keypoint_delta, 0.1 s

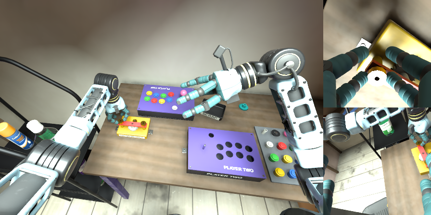R 66 301 283, -89 45 -4, 19 44 88, 112, tips 19 -66 131, 19 66 131, -19 66 131, -19 -66 131. L -204 600 431, 0 100 0, 90 0 44, 19, tips 19 17 131, 19 -17 131, -19 -19 132, -19 19 131. Base. Head -7 50. Camera 681, 0 77 64, 100 0 0

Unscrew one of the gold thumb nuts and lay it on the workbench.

R500500500 L491500492488500525514499476t500506500i500494500m500502497r500497497 B500500500
